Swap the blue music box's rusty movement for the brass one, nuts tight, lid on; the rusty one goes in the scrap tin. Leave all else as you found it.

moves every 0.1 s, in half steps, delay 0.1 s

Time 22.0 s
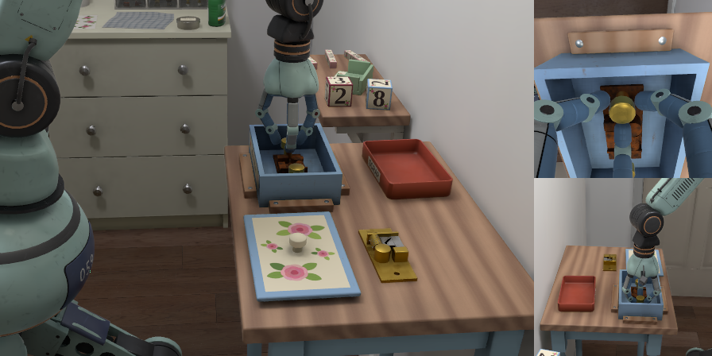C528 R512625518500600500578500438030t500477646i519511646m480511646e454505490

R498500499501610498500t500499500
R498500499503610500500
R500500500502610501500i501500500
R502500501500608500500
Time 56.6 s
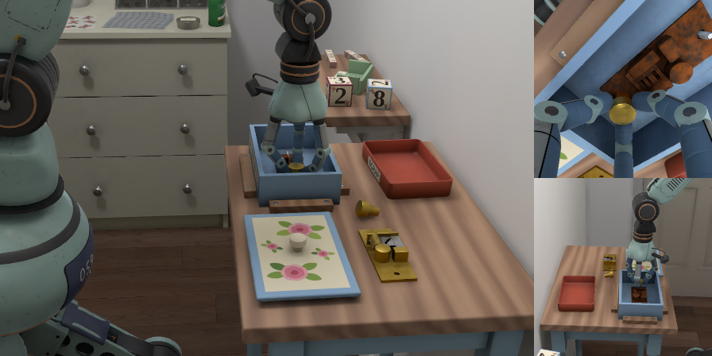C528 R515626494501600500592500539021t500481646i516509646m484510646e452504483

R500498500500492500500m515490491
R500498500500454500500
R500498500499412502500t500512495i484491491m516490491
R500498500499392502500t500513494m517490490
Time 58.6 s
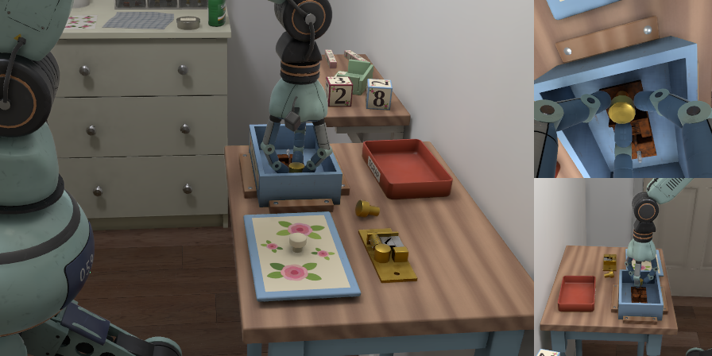C528 R515626494500600500429500571028t500478646i518510646m481511646e452504482

R500500500500610500500i502501501m498501501
R500500500501610498500
R500500500501610498500
R500500500500610500500
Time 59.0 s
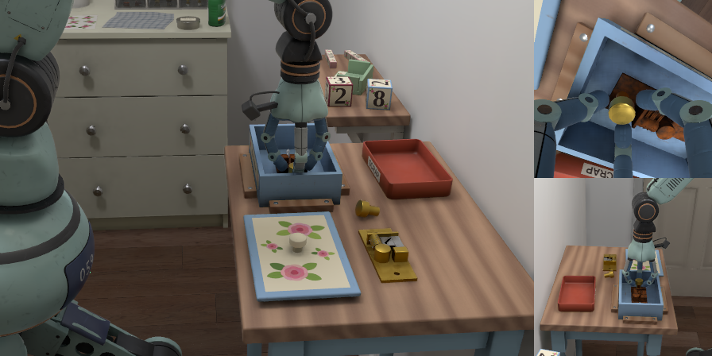C528 R515626494500600500505500600032t500476646i521512647m479512646e452504482

R500502500500612500500t500504501i495497500m504497500
R500502500501614498500
R500500500501604498500i494497500m505497500
R500498500500564500500t500503500i498499500m503499500
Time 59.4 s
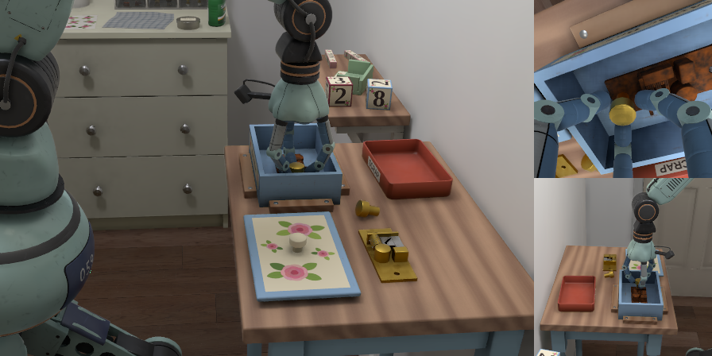C528 R515626494500600500583500556025t500479647i517510647m482510647e452504483

R500500500500524500500t500504498i494497497m506497497
Rt500509496i488494493m511493494
Rt500510495i486493492m513491492
R500498500500492500500
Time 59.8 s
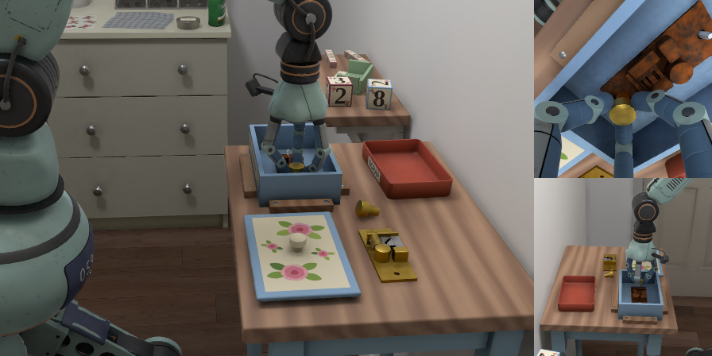C528 R515626494500600499592500539021t500482646i516508646m484510646e452504483

R500498500500454500500
R500498500500412500500
R500498500500392500500t500509496i487493493m513492493
R500498500499388502500t500511495i485492492m515491492
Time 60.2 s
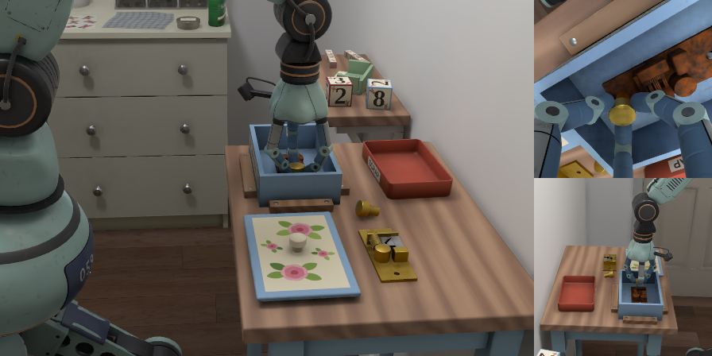C528 R515626494500600500574500567020t500482646i515508646m484510646e452504483

R500498500499386502500t500512494i483491490m517490490
R500498500500390500500t500513494i482491490m518490490
R500498500500390500500
R500498500499386502500i483491490
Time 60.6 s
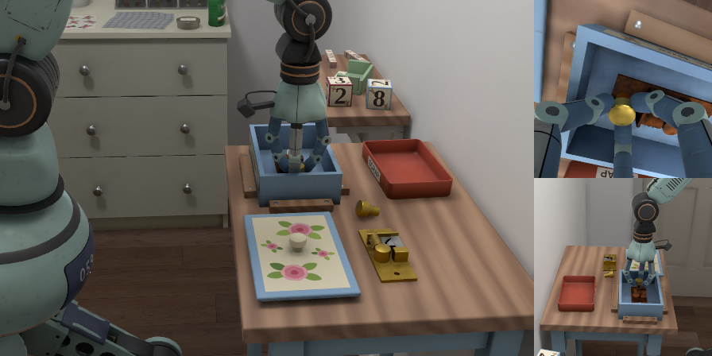C528 R514626494500600500501500600020t500482646i515508646m484510646e452504482

R502498501499388502500
R500498503500390500500t500510495i487493493m514493493
R499498502500388500500t500504499i495498498m504497498
R499498502500396500500t500499500i500501500m498500500
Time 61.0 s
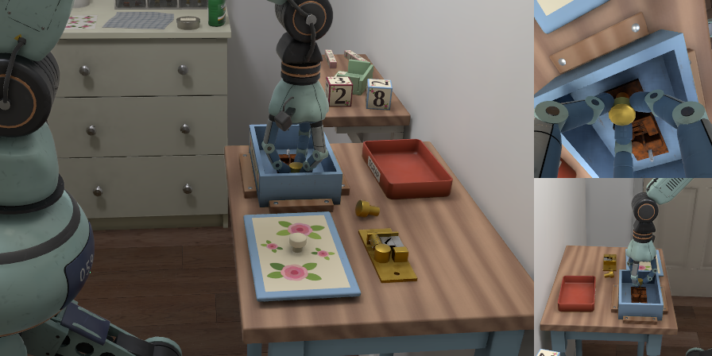C528 R515626494500600500419500559020t500481646i516507646m484510646e452504482

R499498502500434500500t500497500i502502500m497502500
R499500502500486500500t500496500i502502500m496502500
R499500502500544500500
R500500500500588500500m498501500
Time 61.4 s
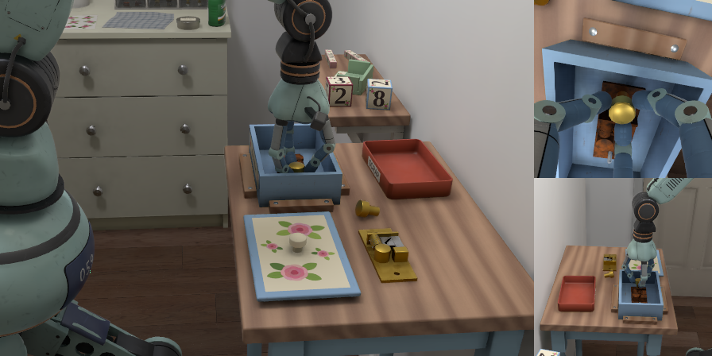C528 R514626494500600500404500529027t500478646i518509647m481511646e452504482

R500500500500608500500i502502500
R500500500500610500500i502502500
R500500500501612498500i502502500m499500500
R500500500501610498500t500499500
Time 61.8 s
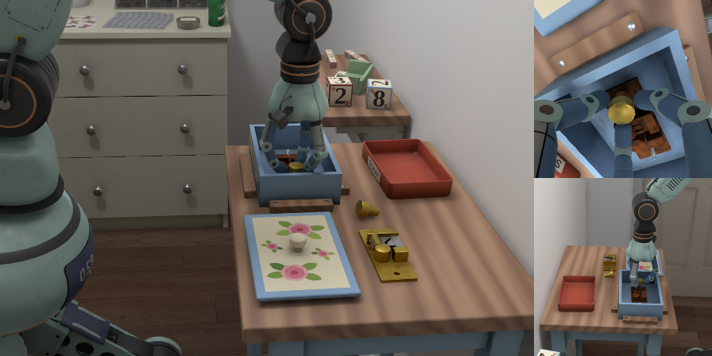C528 R515626494500600500454500589030t500477646i520511647m480512646e452504482

R500500500500610500500i501501500
R500500500500610500500
R500500500501612498500
R500500500501612498500t500505500i496498500m503498500
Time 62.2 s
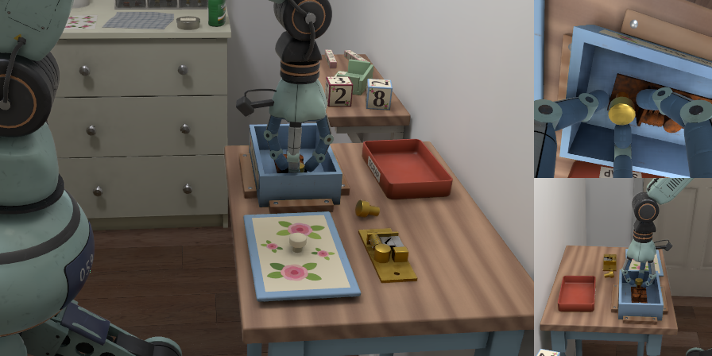C528 R515626494500600500535500594032t500476647i521512647m479512646e451504483

R500500500502612501500
R500502500502602501500t500505500i496498500
R500502500500566500500t500504500i495498500m504498500
R500500500t500501500i499500500m500501500
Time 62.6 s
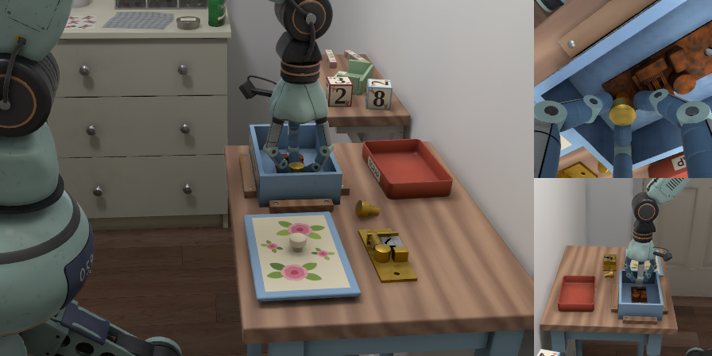C528 R515626494500600500591500542025t500480647i517510647m482510646e452504483

Rt500505498i493496497m506496497
Rt500510495i488493493m512493494
R500500500500492500500i487493493m513492493
R500498500500454500500m512493494
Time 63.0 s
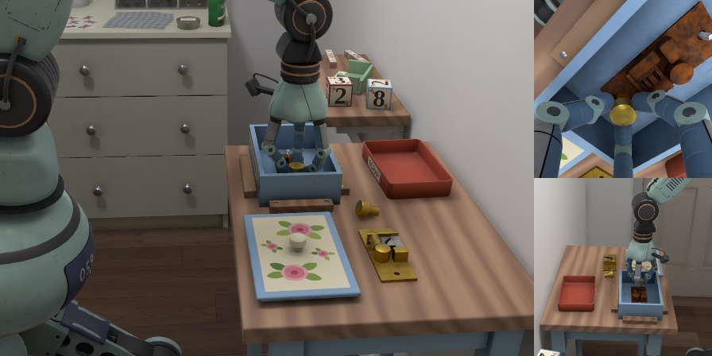C528 R515626494500600500592500540021t500482646i516509646m483510646e452504483

R500498500500412500500
R500498500500392500500t500510495i488493493
R500498500500392500500t500511494i486492492m514492492
R500498500500388500500t500513494i484491491m516491491
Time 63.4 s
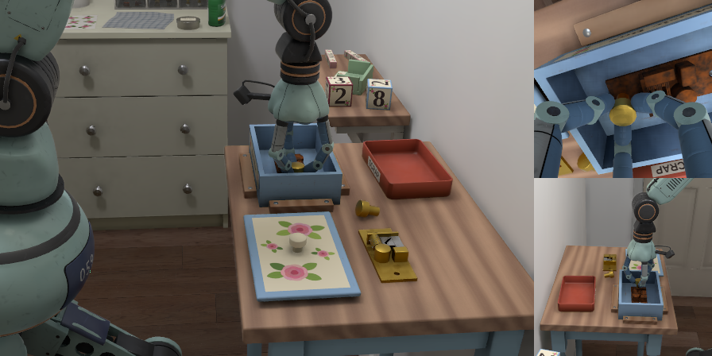C528 R514626494500600500550500587021t500482646i515509646m483509646e452504482

R502498501500388500500i484490490m517490490
R502498501499390502500t500514494m517491491
R500498503499388502500t500514493
R499498502500390500500
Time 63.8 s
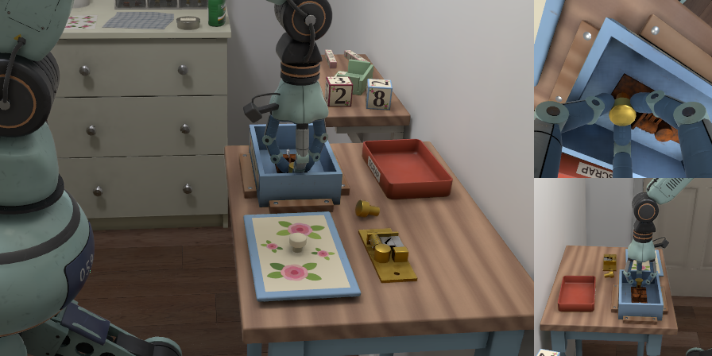C528 R515626494500600500469500595020t500482646i515508646m484509645e452504482

R499498502500388500500t500511495i487494493m512493494
R499498502500390500500t500504498i495498498m504498498
R500498503500394500500t500499500i501501500m499500500
R500498500500436500500t500497500i502501500m497502500
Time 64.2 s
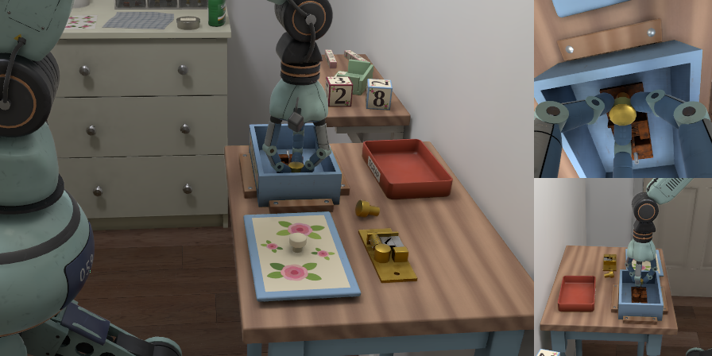C528 R515626494500600500409500541021t500481646i516508646m484509645e452504482

R500500500500484500500t500496500i502502500m496502500
R500500500500542500500
R500500500500588500500m499500500
R500500500500610500500t500499500i502501500
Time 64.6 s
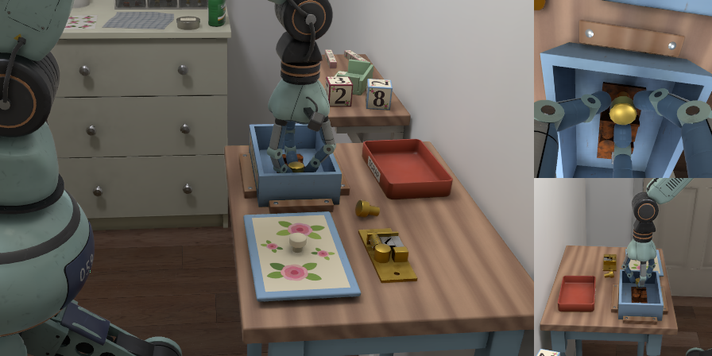C528 R515626494500600500411500545029t500477646i519510646m480511646e452504482

R499500502500610500500t500499500i502501500m500500501
R499500502501612498500i502502500m499501501
R500500500501612498500
R500500500500612500500
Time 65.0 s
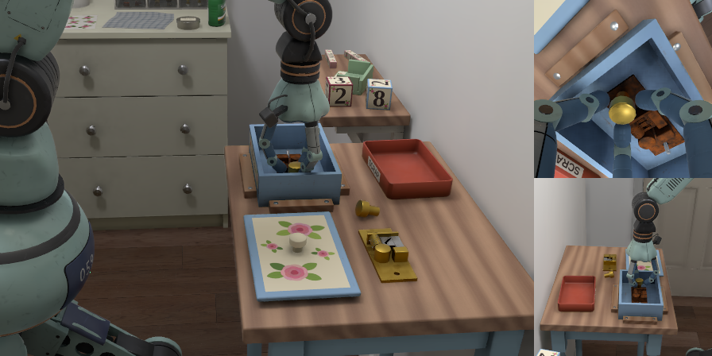C528 R514626494501600500473500596031t500476646i520511646m480511646e451504482

R500500500500614500500t500499500
R500500500500612500500
R500500500501610498500t500504500i496498500m504498500
R500502500501612498500
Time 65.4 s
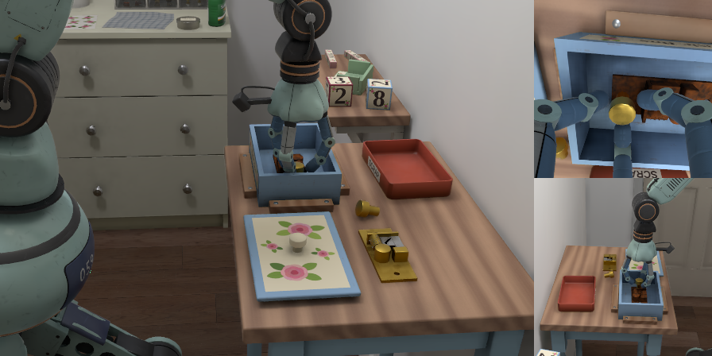C528 R515626494500600500554500584032t500476646i521512646m479511646e452504483

R500500500502604501500m504498500
R500500500502564501500t500504500i496498500m504498500
R500500500500522500500t500504500i496498500m499500500
Rt500501499i498499499m503498498
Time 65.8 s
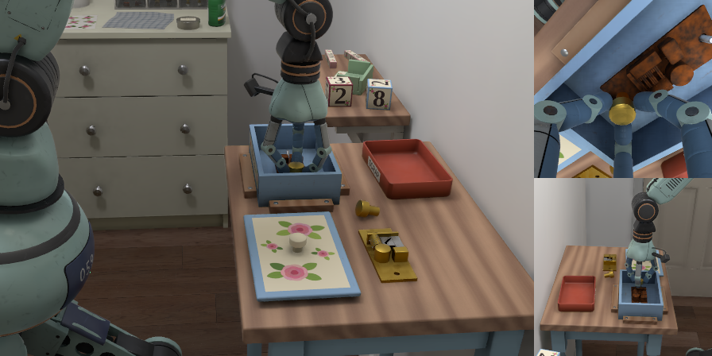C528 R515626494500600500592500539023t500480646i517510646m483510647e452504482

Rt500505497i493496496m508494495
R500500500500492500500t500509495i489493493m514491493
R500500500500456500500t500514494i484490490m518488490
R500500500500418500500
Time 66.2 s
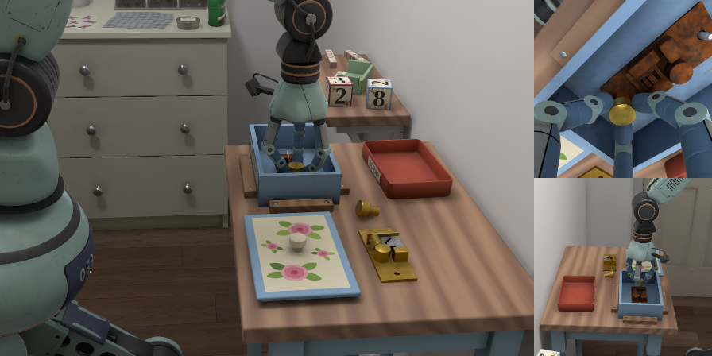C528 R515626494500600500589500545021t500481646i515509645m484509646e452504483

R500498500500400500500t500514493i483490490m518489489
R500498500500394500500t500516492i481488488m521488487
R500498500500396500500t500518490i479487486m523486485
R500498500500396500500t500519490i478486485m524486484
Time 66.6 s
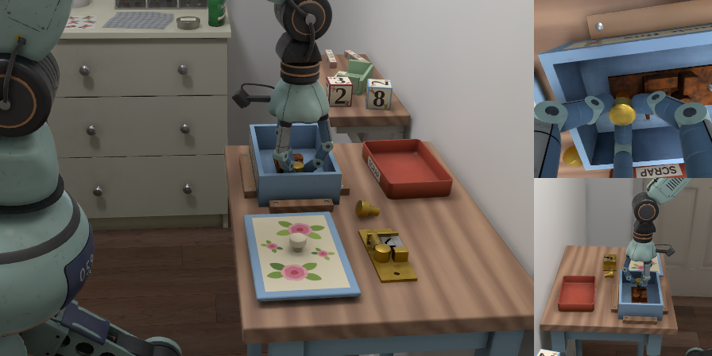C528 R515626494500600500544500590020t500482646i515509645m485509646e452504482

R500498500497396500500
R500498500497394500500
R500498500500394500500
R500498500500396500500
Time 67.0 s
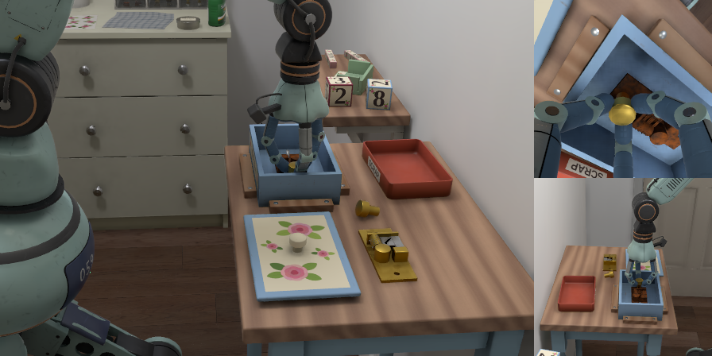C528 R515626494500600500468500595019t500482646i515509645m485509645e452504483

R500498500500394500500
R500500500499394502500
R500500500499394502500
R500500500500402500500
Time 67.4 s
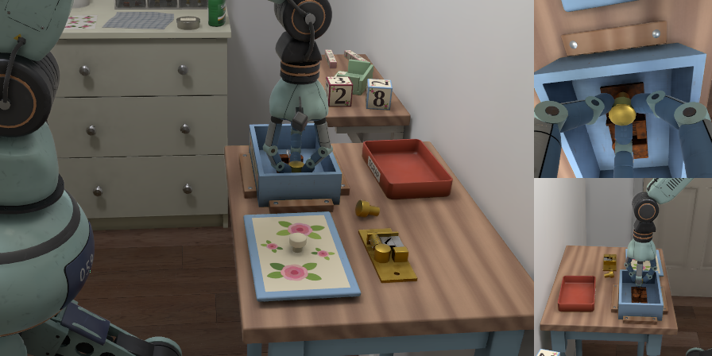C528 R515626494500600500407500536019t500482645i515509645m485509645e452504483

R500496500500438500500
R500492500m523485485
Rt500517491i480488487m520486487
R500498500500500500500t500513494i485491492m515489491
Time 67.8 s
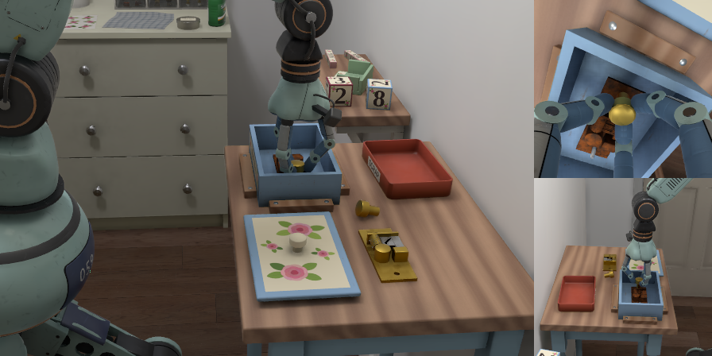C528 R515625494500600500400500499019t500482646i515509645m485509645e451503482

hold
hold
R500476500500502500500i484491491
R501452496500508500500
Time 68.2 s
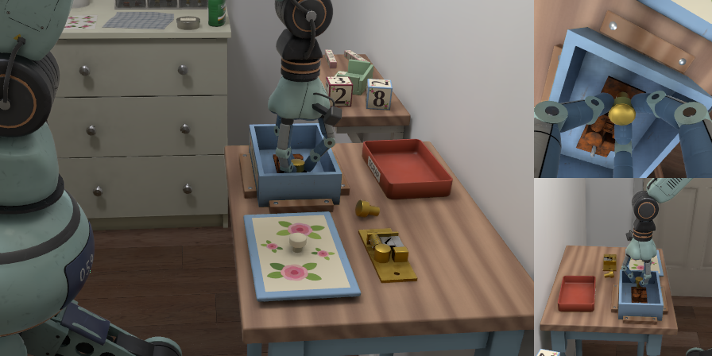C528 R515623494500600500400500499020t500481646i515509645m485509646e450503482

R502444480500530500500
R506450463500552500500t500516492i482489489m518487489
R508468454500564500500t500518491i480487487m521486487
R509484453500570500500t500520489i478486485m523485484
